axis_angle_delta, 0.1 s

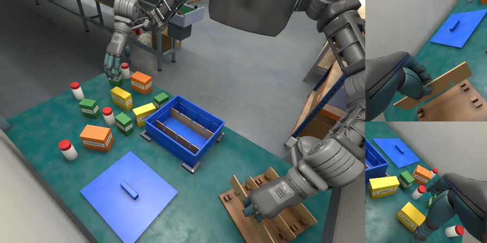R 439 -339 181, 1 0 -100, 99 15 1, 96, tips 15 -12 123, 21 106 124, 4 106 125, -13 107 122. L 670 287 122, 1 0 -100, -81 59 0, 0, tips 15 -41 124, 24 -53 125, 7 -54 125, -10 -41 59. Base. Camera 922 167 630, -61 -27 -74, -48 87 8

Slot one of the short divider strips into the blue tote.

right position: 0.0 -0.1 0.0
left position: -2.2 -3.4 2.6; rotation: 0.00 0.05 -1.00 6.0; thumb: 0.2 -2.1 -0.9; index: -0.3 1.1 -0.5; middle: -0.2 1.1 -0.5; ring: 0.0 0.0 -0.1
